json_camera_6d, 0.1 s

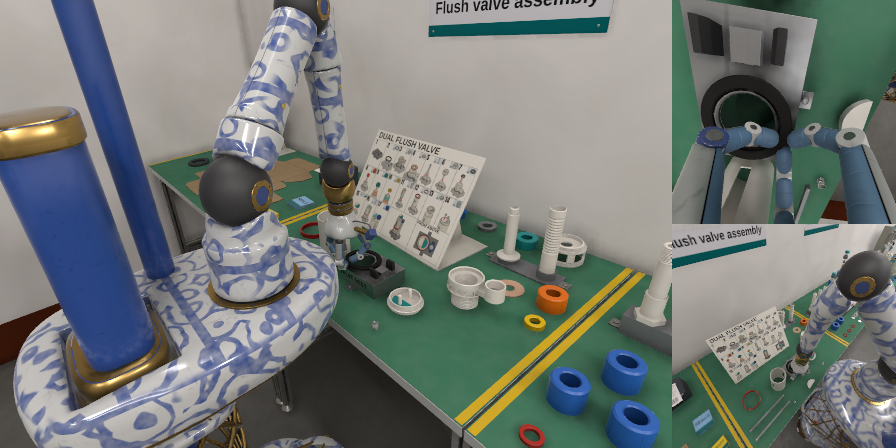R 26 99 1016, 9 88 47, -96 20 -19, 11, tips 0 -15 132, 11 7 132, -11 7 132. Base. Camera 593, -8 -89 -45
{"arm": {"position": [0.026, 0.099, 1.016], "rotation": [0.260, 0.435, -0.862, -0.961, 0.204, -0.188], "gripper": 0.011, "thumb": [0.000, -0.015, 0.132], "index": [0.011, 0.007, 0.132], "middle": [-0.011, 0.007, 0.132]}, "base": [0.000, 0.000, 0.000]}

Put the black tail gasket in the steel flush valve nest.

{"arm": {"position": [0.026, 0.097, 1.015], "rotation": [0.260, 0.433, -0.863, -0.961, 0.203, -0.188], "gripper": 0.014, "thumb": [0.000, -0.016, 0.132], "index": [0.012, 0.008, 0.132], "middle": [-0.012, 0.007, 0.132]}, "base": [0.000, 0.000, 0.000]}
